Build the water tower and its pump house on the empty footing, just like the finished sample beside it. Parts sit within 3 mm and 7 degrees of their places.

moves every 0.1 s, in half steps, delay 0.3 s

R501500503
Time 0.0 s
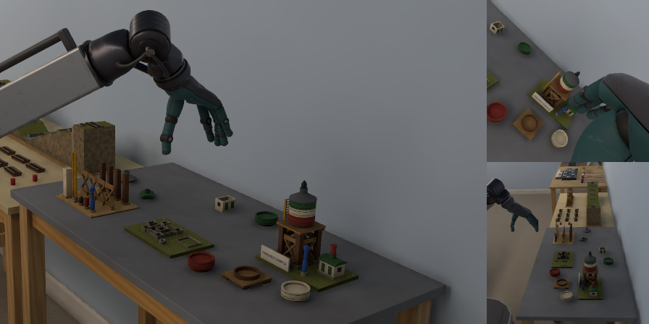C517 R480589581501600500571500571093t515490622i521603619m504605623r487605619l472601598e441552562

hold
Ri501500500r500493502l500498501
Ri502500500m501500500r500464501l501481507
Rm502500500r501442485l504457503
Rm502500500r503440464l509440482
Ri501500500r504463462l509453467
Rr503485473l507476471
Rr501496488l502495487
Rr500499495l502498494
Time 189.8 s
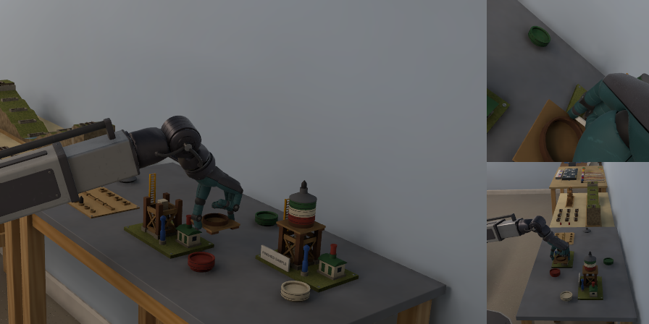C517 R489642631501600500579500561045t515500622i515586623m507533577r492530569l483531562e447599602

R433490580501498503500t500505500i500492501m500500501r500501500l501500502
R434494579m500501504r500501502l501501504
R435500577t500504500i500492501m500501505r500501503l501501505
R443510567t499506500i500491500m500501505r499500504l500501505
R459518549t500511500i501488500m500500502r499500501l500500502
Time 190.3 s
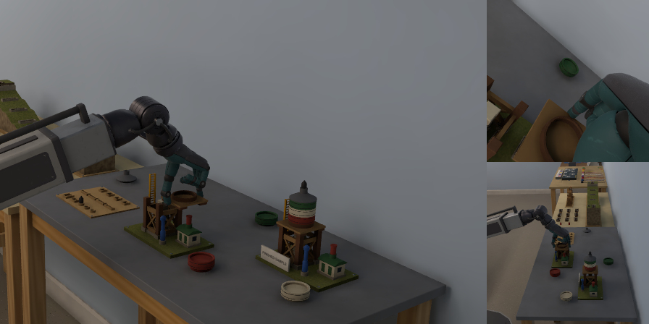C517 R471638652500600500578500562045t515500622i515587623m507533575r492530568l483531561e432596619

R477516526t500517500i501483500m500499497r500499496l501500498
R493508510502498501500t500512500i501487500m500499496r500499496l501500496
Rt500509500i501489500m500499496r500499496
Rt500507500i501490500r500500497
R502500501t499505500i500491501m500501500r500501499l501500501
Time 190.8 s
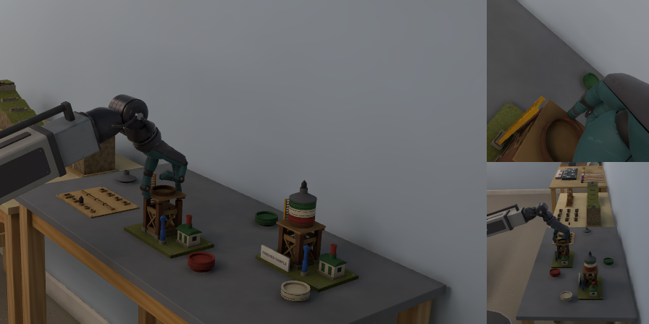C517 R461641663500600500578500563044t515500622i515586622m507533577r492529569l483531561e424599628

R501502503498500499500t499504500i500492501m500501503r500501501l501500504
R502504505i500493501m500501505r500501503l500500505
R502506505497502501500t500506500i501491500m500501505r500500504l500500505
R501506503t500513500i501488500m500501502r500500501l500500503
R502508501t501518500i501483500m500500497r500500496l501500498
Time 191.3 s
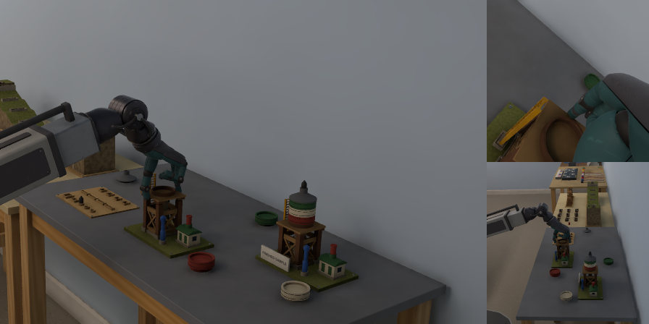C517 R461642664500600500578500563045t515499622i515586623m507533578r492530570l483531562e424599628

R503510499t501513500i501486500m500499496r500499496l502500496
R503510499t500509500i500488500m500499496r500499496
R500508500t500507500i500490500m500499496r500500496l501500498
R500506500t500506500i501491501m500500499r499500498l500501500
Rt500505500i501492501m500500502r499500500l500501502
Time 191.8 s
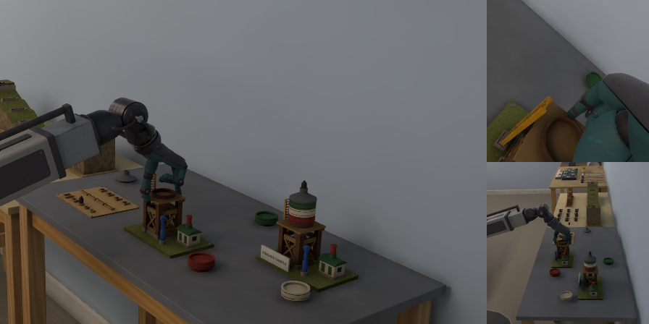C517 R461644664500600499578501562045t515500622i515586622m507533576r492529569l483531561e424601629

Rt500504500i501492501m500501504r499500503l500500504
Rt499503500m500501505r500501504l501500505
Rt499506500i500491500m500501505r500501504l501501505
Rt500504500i500494500m500500502r500500501l500500502
Rt500501500i500499500m500500498r500499498l500500498
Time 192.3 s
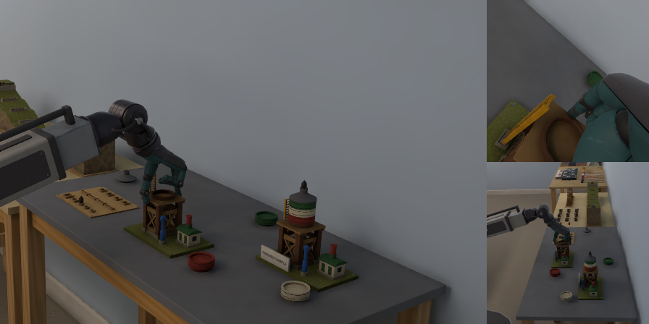C517 R461644664500600499578501562045t515500622i515587622m507534577r492529570l482531562e424601629

Rt500499500i500501500m500499496
Rt500499500r500500497
Rt500499500i500501500l500500499
Rt500498500r500500499
Rt500495500i500504500
Rt500494500i501509498m500501504r500501503l500501502
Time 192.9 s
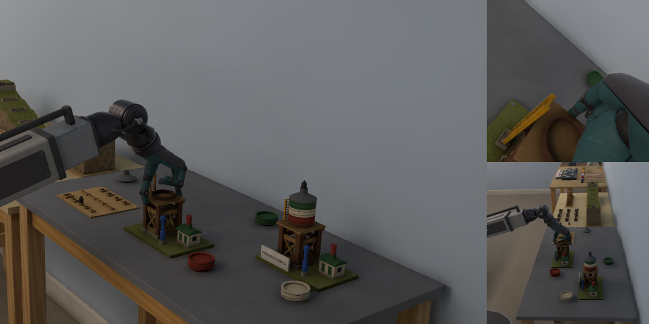C517 R461644664500600499578501562048t515498622i514589622m507533577r492530570l482531562e424601629

Rt500497500m500502507
Rm500502508r499502504l500501502
Rt500502500m499502505r499501505l500501505
Rt500503500m499501503l500501505
Rm500501502r500500503l500500505
hold
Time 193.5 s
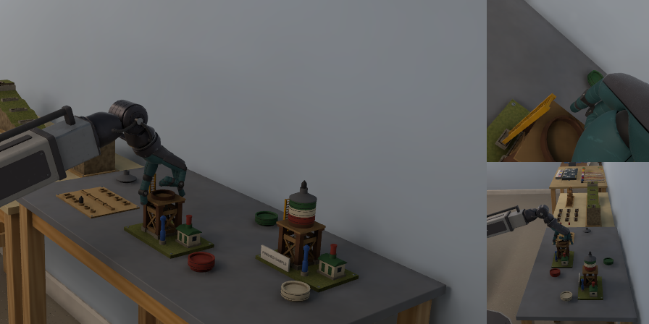C517 R461644664500600499578501562058t515493622i515598620m507535584r491531574l482532564e424601629

hold
hold
hold
R503500499
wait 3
R503488499t500502500i500498501
R505472496t500504500i500495501
R518464473500502500500t500504500i500496501
